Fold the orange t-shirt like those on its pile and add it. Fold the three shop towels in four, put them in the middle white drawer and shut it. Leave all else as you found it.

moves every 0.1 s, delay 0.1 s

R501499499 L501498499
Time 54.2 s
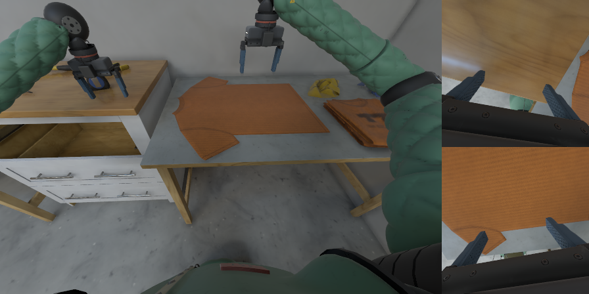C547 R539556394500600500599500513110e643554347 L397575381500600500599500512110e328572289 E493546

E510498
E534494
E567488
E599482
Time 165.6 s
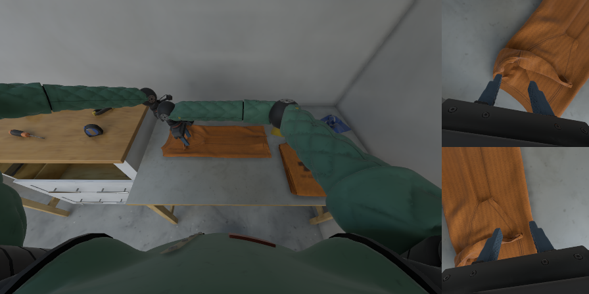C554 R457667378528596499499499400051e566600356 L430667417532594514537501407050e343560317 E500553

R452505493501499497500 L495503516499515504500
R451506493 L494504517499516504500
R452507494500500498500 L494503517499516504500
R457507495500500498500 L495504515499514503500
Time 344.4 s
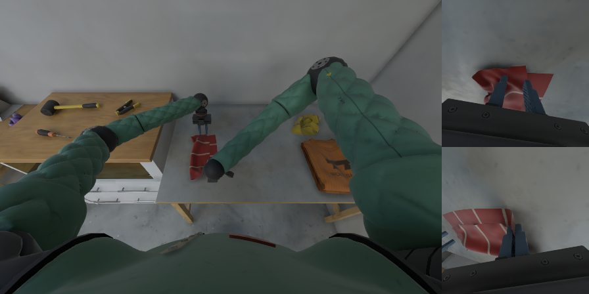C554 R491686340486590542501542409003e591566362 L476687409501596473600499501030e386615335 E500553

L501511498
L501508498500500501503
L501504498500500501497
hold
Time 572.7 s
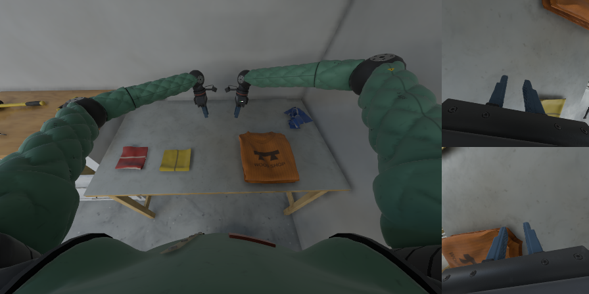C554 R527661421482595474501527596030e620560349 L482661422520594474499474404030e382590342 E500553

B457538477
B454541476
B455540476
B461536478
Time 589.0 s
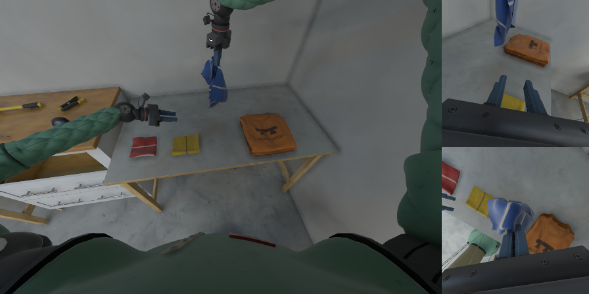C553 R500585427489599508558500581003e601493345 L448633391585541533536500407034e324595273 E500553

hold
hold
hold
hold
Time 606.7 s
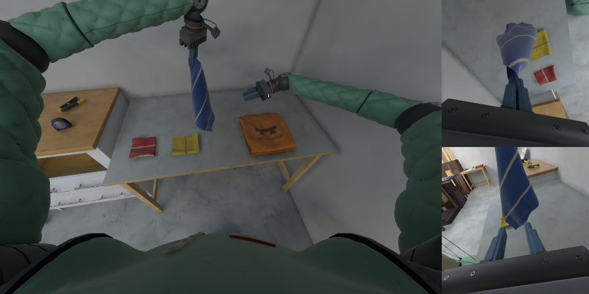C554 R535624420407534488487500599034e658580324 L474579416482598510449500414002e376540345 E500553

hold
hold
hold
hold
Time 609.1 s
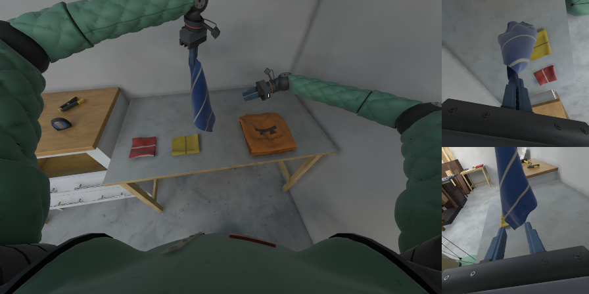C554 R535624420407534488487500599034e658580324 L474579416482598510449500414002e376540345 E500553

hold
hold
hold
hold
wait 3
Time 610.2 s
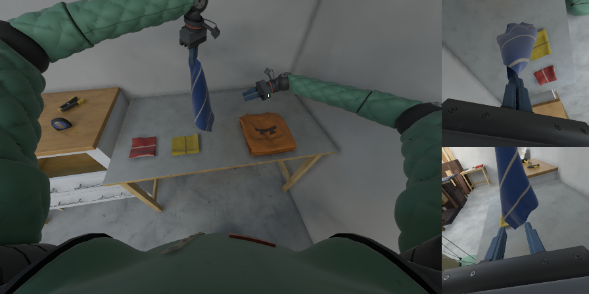C554 R535624420407534488487500599034e658580324 L474579416482598510449500414002e376540345 E500553

hold
hold
hold
hold
L500499497503506502500
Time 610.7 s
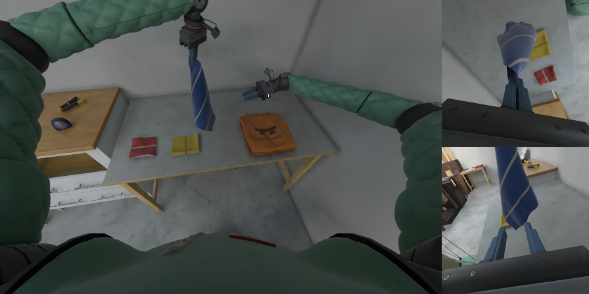C554 R535624420407534488487500599034e658580324 L474579416482598510449500414002e376540345 E500553

L502499496506512504500
L503498496507515505500e502498501
L503499496506516505500e502498501
L502499496506515504500e500499500
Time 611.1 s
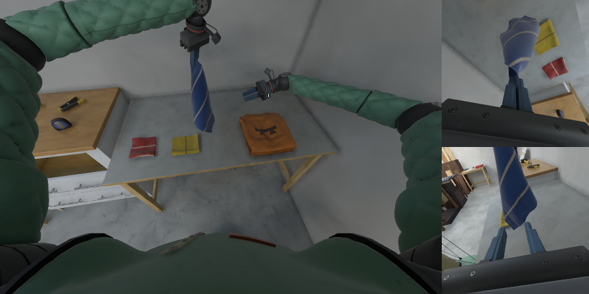C554 R535624420407534488487500599034e658580324 L475579416479595522434503425002e375539344 E500553

L502499496506515504500
L502499496507515504500
L503500496507515505500
L503499496506514505500
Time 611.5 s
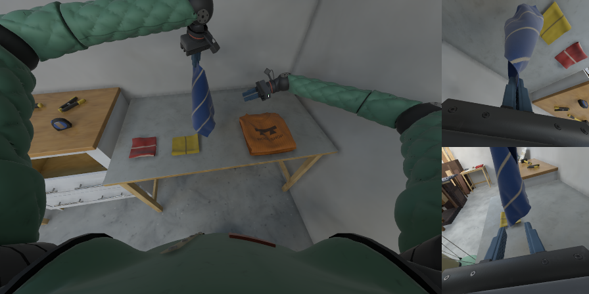C554 R535625420407534488487500599034e658580324 L477580414479591535419504442002e373537343 E500553

L503498496506515504500
L503499495506515504500
L503499495507515504500
L503499495507515504500
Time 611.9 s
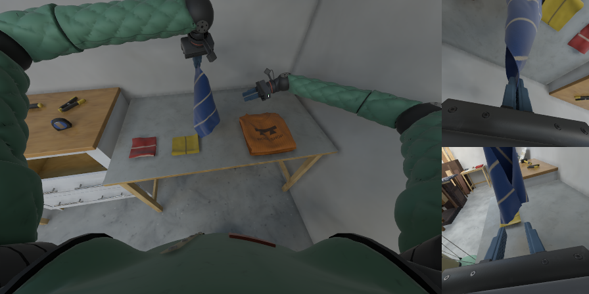C554 R535625420407534488487500599034e658581324 L479580413482586548408502462002e370536341 E500553

L502499496506514504500e495501497
L503499496507515502500e492503495
L504499495508515499500e489507493
L503499495508515498500
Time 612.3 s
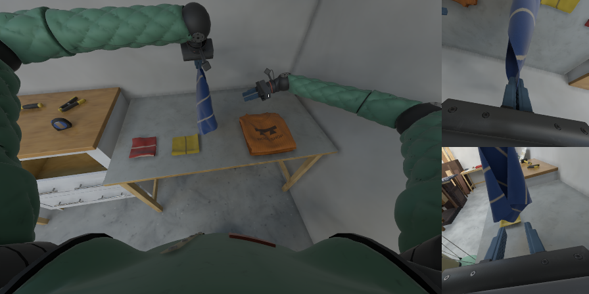C554 R535625420407534488487500599034e658580324 L480580412491580560401501483002e366536339 E500553

L502499496507515498500
L503499496507515499500
L504499496508515499500
L504499495508515498500
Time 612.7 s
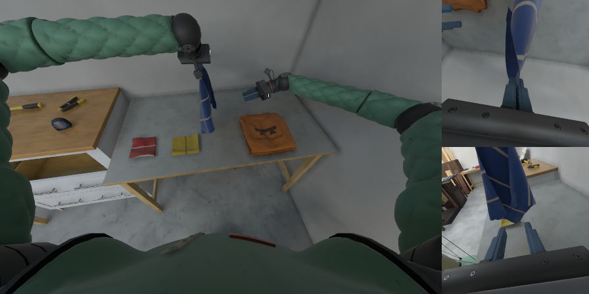C554 R535624421407534488487500599034e658580324 L482580411506573568400503506002e360539334 E500553

L503499495508515498500
L503499495508515498500
L504499495508516498500
L504499495507516499500
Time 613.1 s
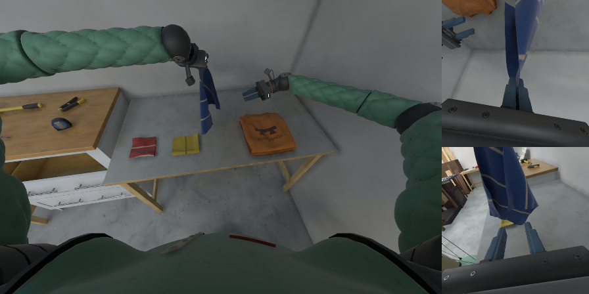C554 R535624421407534488487500599034e658581324 L484581409524564573404504528002e352543328 E500553

L504499495507515499500
L504499495508515498500
L504499495507514498500
L502498497505509499500
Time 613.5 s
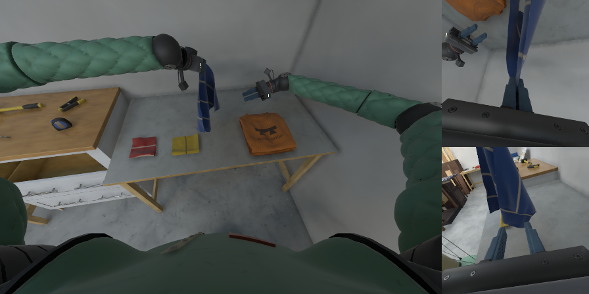C553 R535625421407534488487500599034e658581324 L486581408542555572413501550002e346547323 E500553

hold
hold
hold
hold
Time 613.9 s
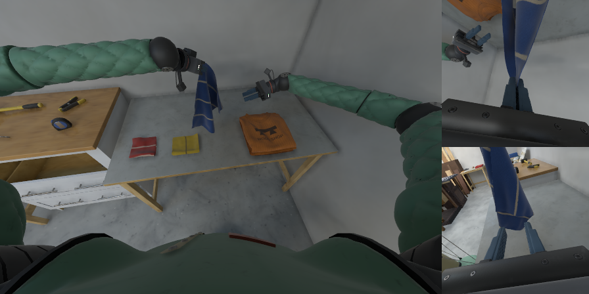C553 R535625421407534488487500599034e658581324 L487581408546553572416500554002e345548321 E500553

hold
hold
hold
hold
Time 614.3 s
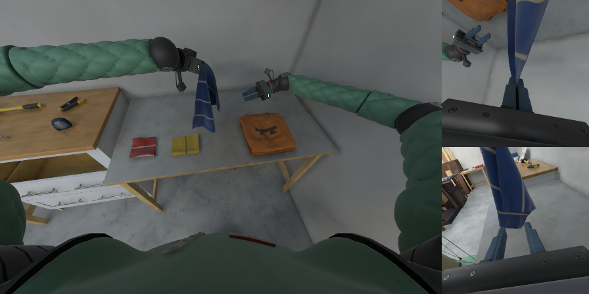C553 R535625421407534488487500599034e658581324 L487581408546553572416500554002e344548321 E500553

hold
hold
hold
hold
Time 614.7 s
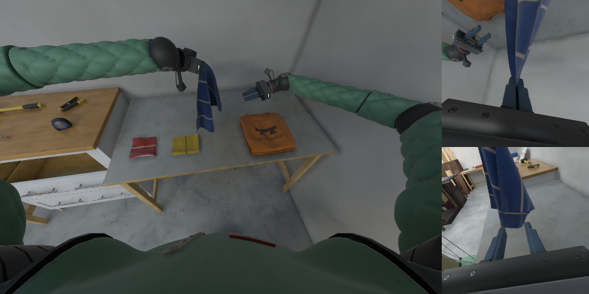C553 R535625421407534488487500599034e658581324 L487581408546553572416500554002e344548321 E500553

hold
hold
hold
hold
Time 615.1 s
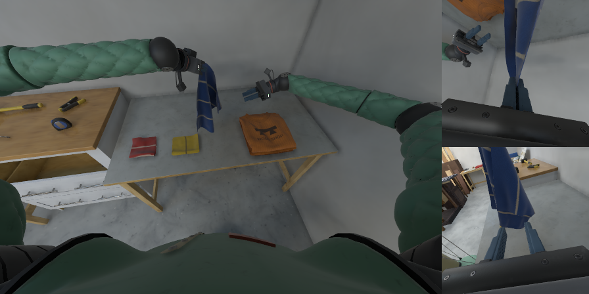C553 R535625421407534488487500599034e658581324 L487581408546553572416500554002e344548321 E500553

hold
hold
hold
hold
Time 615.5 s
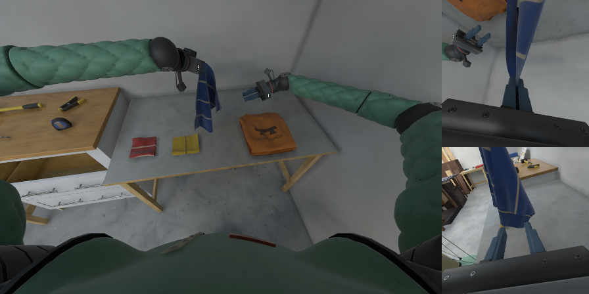C553 R535625421407534488487500599034e658581324 L487581408546553572416500554002e344548321 E500553

hold
hold
hold
hold
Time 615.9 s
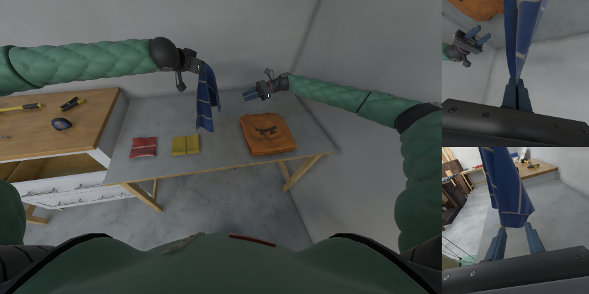C553 R535625421407534488487500599034e658581324 L487581408546553572416500554002e344548321 E500553

hold
hold
hold
hold
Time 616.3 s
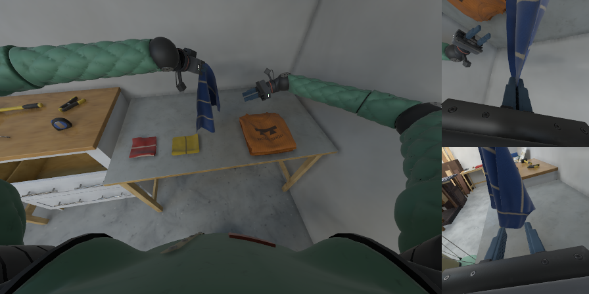C553 R535625421407534488487500599034e658581324 L487581408546553572416500554002e344548321 E500553

hold
hold
hold
hold
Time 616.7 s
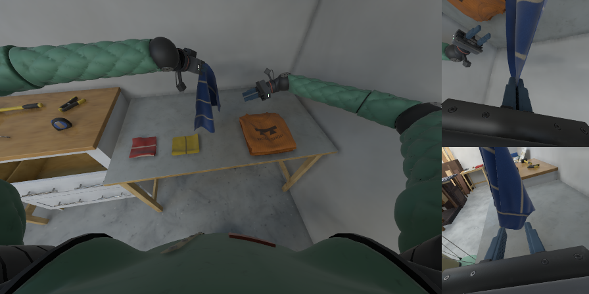C553 R535625421407534488487500599034e658581324 L487581408546553572416500554002e344548321 E500553

hold
hold
hold
hold
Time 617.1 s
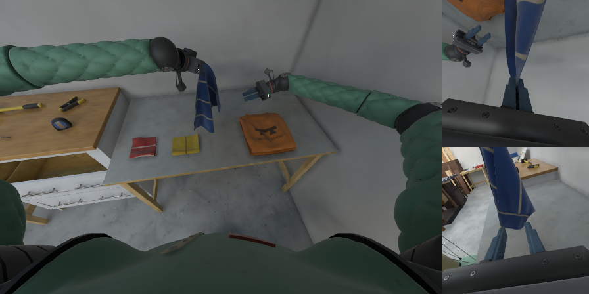C553 R535625421407534488487500599034e658581324 L487581408546553572416500554002e344548321 E500553

hold
hold
hold
hold
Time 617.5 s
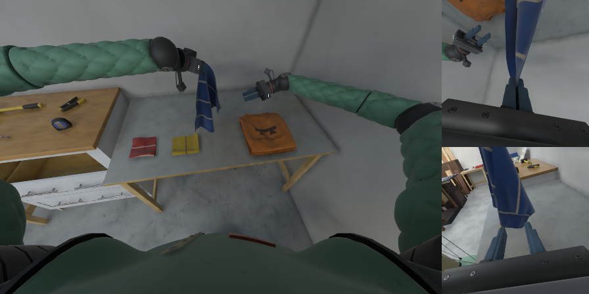C553 R535625421407534488487500599034e658581324 L487581408546553572416500554002e344548321 E500553

hold
hold
hold
hold
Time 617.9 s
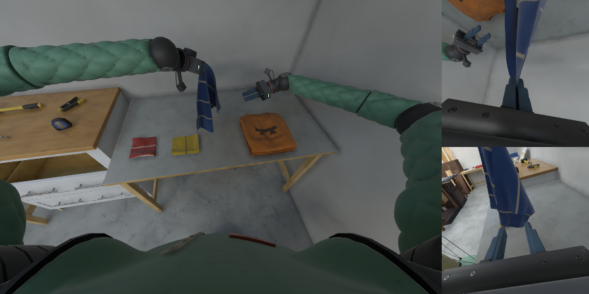C553 R535625421407534488487500599034e658581324 L487581408546553572416500554002e344548321 E500553

hold
hold
hold
hold
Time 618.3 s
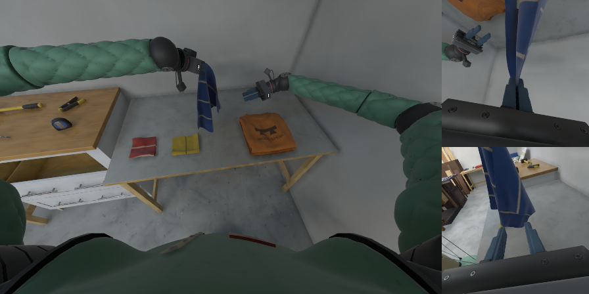C553 R535625421407534488487500599034e658581324 L487581408546553572416500554002e344548321 E500553

hold
hold
hold
hold
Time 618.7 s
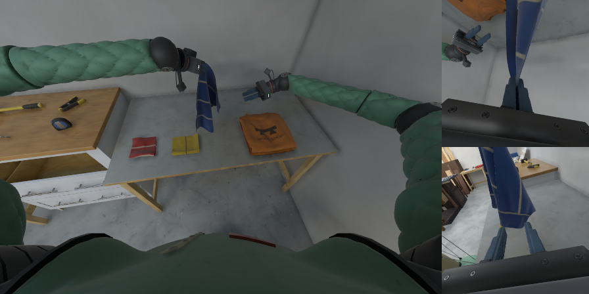C553 R535625421407534488487500599034e658581324 L487581408546553572416500554002e344548321 E500553

hold
hold
hold
hold
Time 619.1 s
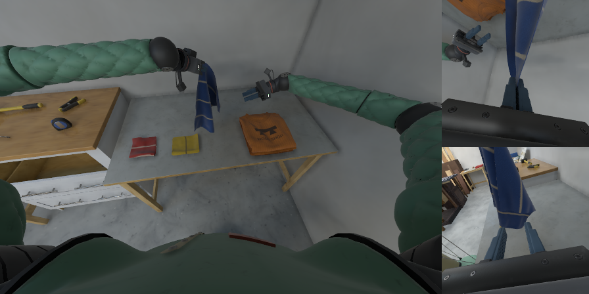C553 R535625421407534488487500599034e658581324 L487581408546553572416500554002e344548321 E500553

hold
hold
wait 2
Re492513504
Re492523501
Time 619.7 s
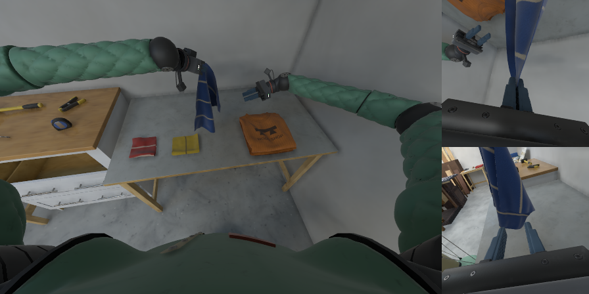C553 R535624421407534488487500599034e658581324 L487581408546553572416500554002e344548321 E500553

Re491529499 L500499498
Re489530500
Re488530500
Re487530500
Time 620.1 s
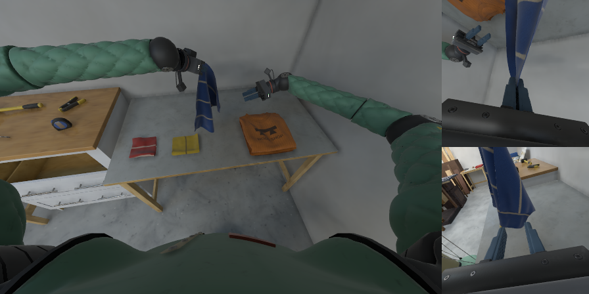C553 R535624421407534488487500599034e657590322 L487581407546553572416500554002e344548321 E500553

Re486530500
Re486530499
Re484530500
Re482531500
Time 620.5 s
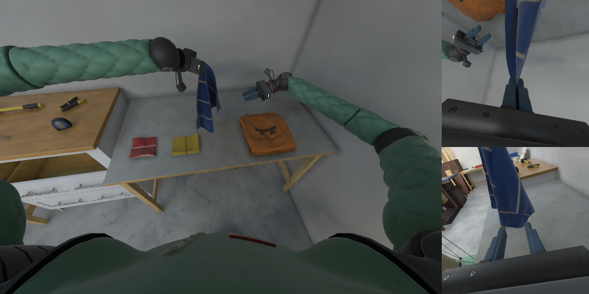C553 R535624421407534488487500599034e655602319 L487581407546553572416500554002e344548321 E500553

Re481530500
Re480529501
Re479529500
Re478529500
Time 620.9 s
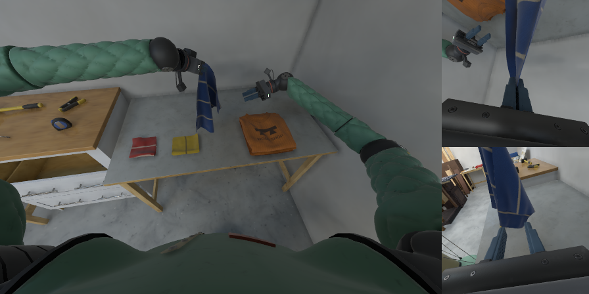C553 R535624421407534488487500599034e650614317 L487581407546553572416500554002e344548321 E500553

Re476529501
Re474529501
R500501490500504500500e487525490
R501505477500510500500
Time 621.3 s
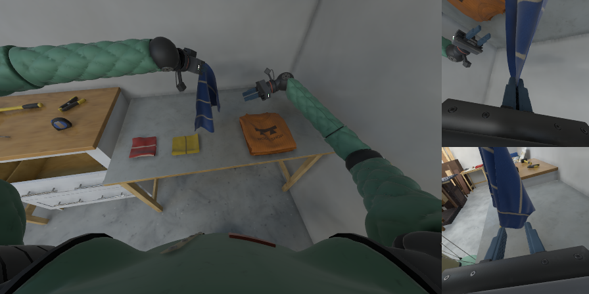C553 R535624420407534489488500599034e643626315 L487581407546553572416500554002e345548321 E500553

R502507468500514500500
R500507466501516500500
R497507467500516500500
R494508470500515500500
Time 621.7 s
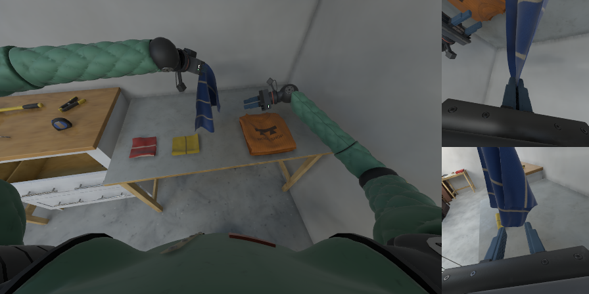C553 R535628408407535509510500600034e652632299 L487581407546553572416500554002e344548321 E500553

R491509472500515500500
R489508473500515500500
R488508472500515500500
R487507473500515500500
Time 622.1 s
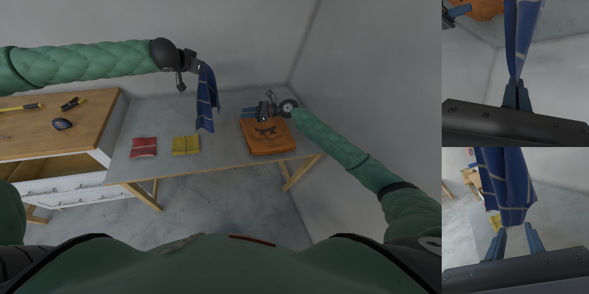C553 R531632396411535530532500595034e661632286 L487581408546553571416500554002e345549321 E500553

R486507475500515501500
R484507478501515501500
R481508479500515500500
R479507479500515500500
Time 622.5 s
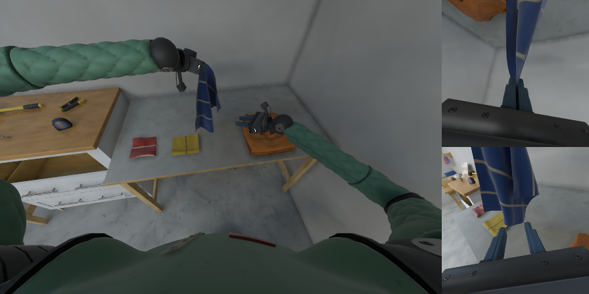C553 R525636386420534549552500585034e663635277 L487581408546553572416500554002e344549322 E500553

R477507480500516500500
R474507481500516500500
R471507482500516499500
R467508481500516499500
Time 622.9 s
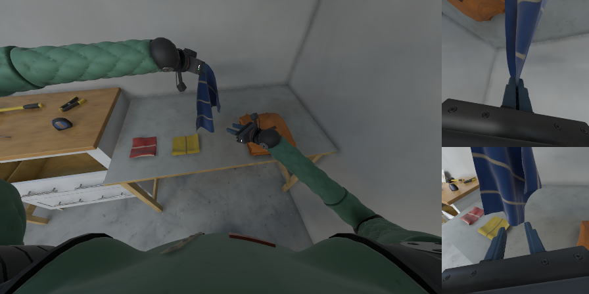C553 R515640378433534566570501571034e645658265 L487581408546553572416500554002e345549322 E500553

R465508481501516500500
R462508481500516500500
R461507483500516500500
R458507483500516500500
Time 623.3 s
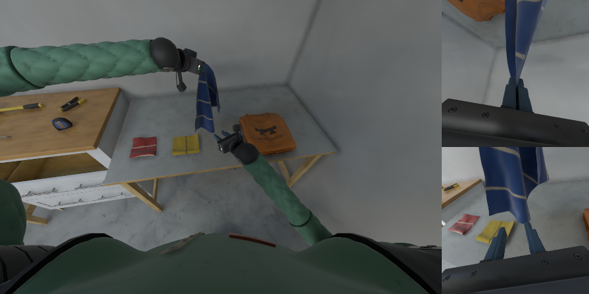C553 R500643370450534580585500553034e612680250 L487581408546553572416500554002e345549322 E500553

R455507484500516499500
R454506485500515499500
R466505489500511500500
R486501495500505500500
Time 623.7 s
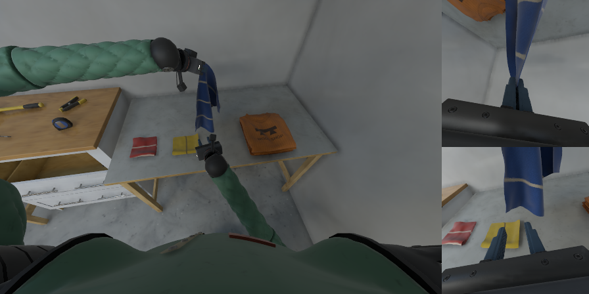C553 R481646364469534589595500532034e573690234 L487581409546553572416500554002e346549323 E500553

R498500498
hold
R501499499
hold
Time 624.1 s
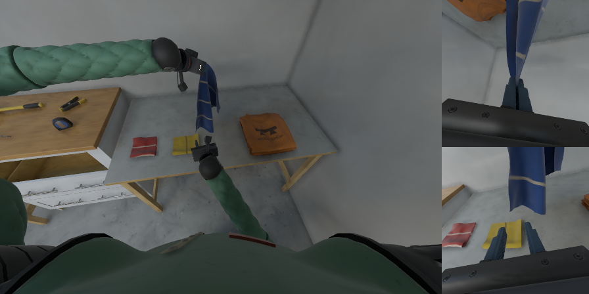C553 R480647364472535590595500530034e566690230 L488581409546553571416500554002e347549323 E500553

hold
hold
hold
hold
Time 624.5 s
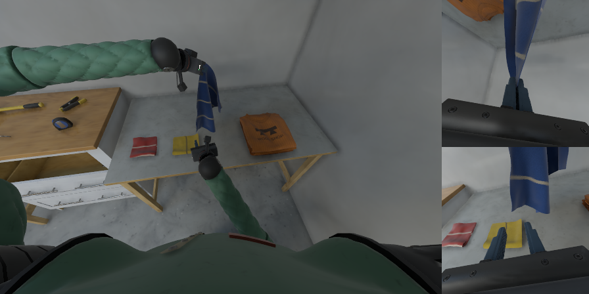C553 R479647364472535589595500530034e566690231 L488581409546553572416500554002e346549323 E500553

hold
hold
hold
hold
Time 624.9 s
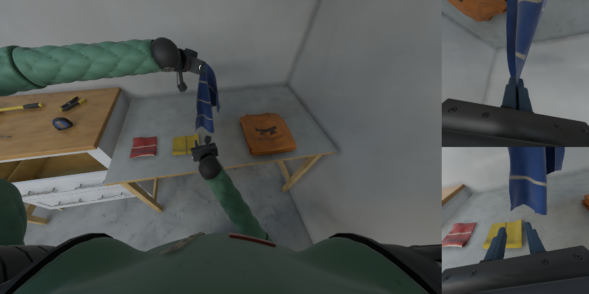C553 R479647364472535589595500530034e566690231 L488581409546553572416500554002e346549323 E500553

hold
hold
hold
hold
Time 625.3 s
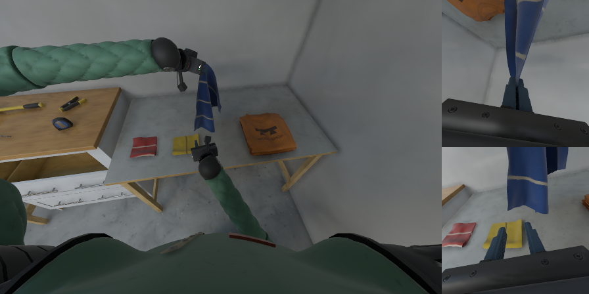C553 R479647364472535589595500530034e566690231 L488581409546553572416500554002e346549323 E500553

hold
hold
hold
hold
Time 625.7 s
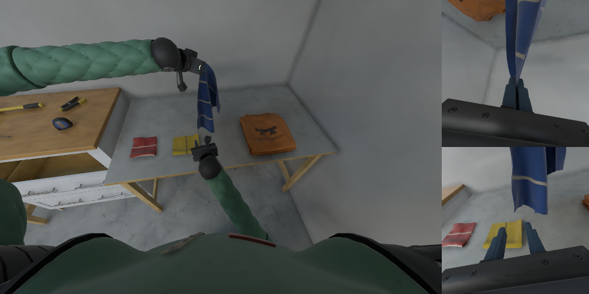C553 R479647364472535589595500530034e566690231 L488581409546553572416500554002e346549323 E500553

hold
hold
hold
hold
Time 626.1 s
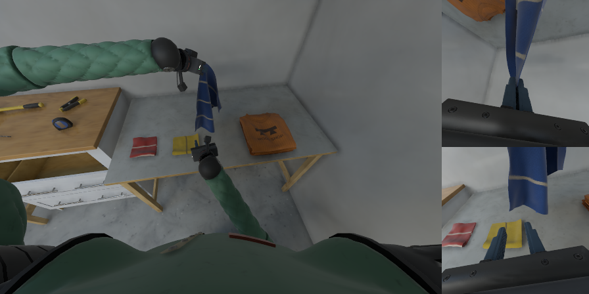C553 R479647364472535589595500530034e566690231 L488581409546553572416500554002e346549323 E500553

hold
hold
hold
R495496505501507500503
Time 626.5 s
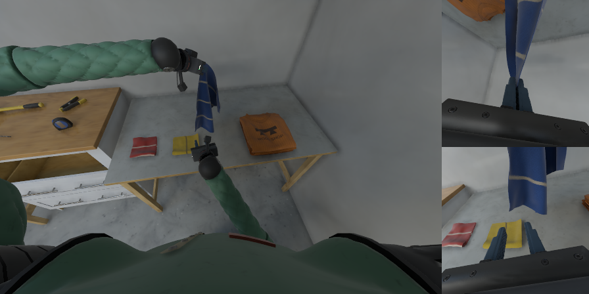C553 R479647364472535589595500530034e566690231 L488581409546553572416500554002e346549323 E500553

R490494510501513500500e452498498
R491496506501509500500e473499508
R497498501501503500496e504501518
Re519501524
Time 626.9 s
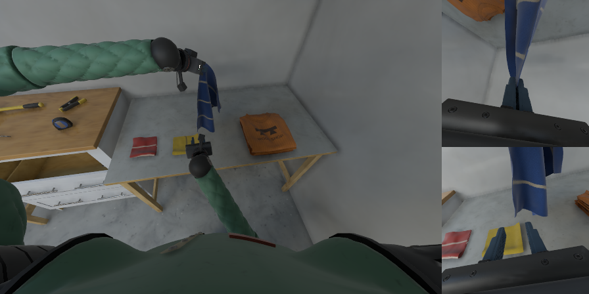C553 R476646367483533593598499518037e555689230 L488581409546553572416500554002e347548323 E500553

R502498500500501501495e518499525
R498498504500506500500e494498517
R492496509501511500500e467497509
R491496508501509500500e474498511
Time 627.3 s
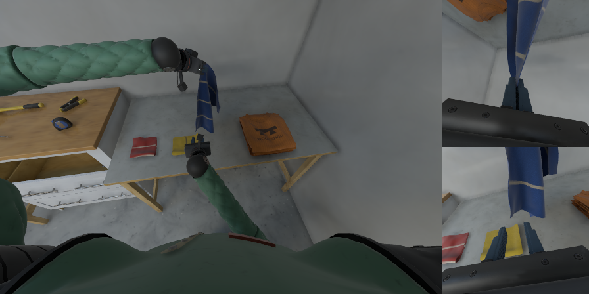C553 R475646368489533594599500512032e559690237 L488581409546553571416500554002e346549323 E500553

R496498502500504500500e501499520
Re517499525
R504498500500500500503e519499526
R501498505500505500500e493498513
